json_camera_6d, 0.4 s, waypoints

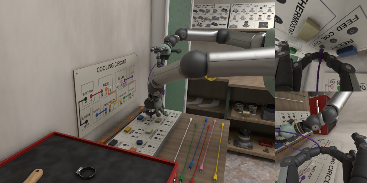R 108 -152 1161, -37 64 -67, -17 -76 -63, 0, tips 0 -11 130, 23 78 145, 0 3 133, -23 78 145. L 76 122 1243, -4 60 80, -98 13 -15, 3, tips 0 11 144, 23 -84 143, 0 -10 146, -23 -78 145. Base. Camera 544, 1 -96 -29
{"right": {"position": [0.108, -0.152, 1.161], "rotation": [0.913, 0.121, -0.389, -0.167, -0.759, -0.630], "gripper": 0.000, "thumb": [0.000, -0.011, 0.130], "index": [0.023, 0.078, 0.145], "middle": [0.000, 0.003, 0.133], "ring": [-0.023, 0.078, 0.145]}, "left": {"position": [0.076, 0.122, 1.243], "rotation": [0.197, 0.788, -0.583, -0.979, 0.132, -0.153], "gripper": 0.003, "thumb": [0.000, 0.011, 0.144], "index": [0.023, -0.084, 0.143], "middle": [0.000, -0.010, 0.146], "ring": [-0.023, -0.078, 0.145]}, "base": [0.000, 0.000, 0.000]}

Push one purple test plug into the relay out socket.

{"right": {"position": [0.109, -0.148, 1.163], "rotation": [0.915, 0.119, -0.387, -0.170, -0.755, -0.633], "gripper": 0.000, "thumb": [0.000, -0.002, 0.125], "index": [0.023, 0.078, 0.145], "middle": [0.000, -0.012, 0.122], "ring": [-0.023, 0.078, 0.145]}, "left": {"position": [0.076, 0.137, 1.246], "rotation": [0.201, 0.788, -0.582, -0.979, 0.139, -0.151], "gripper": 0.000, "thumb": [0.000, -0.013, 0.130], "index": [0.023, -0.089, 0.140], "middle": [0.000, 0.026, 0.122], "ring": [-0.023, -0.078, 0.145]}, "base": [0.000, 0.000, 0.000]}
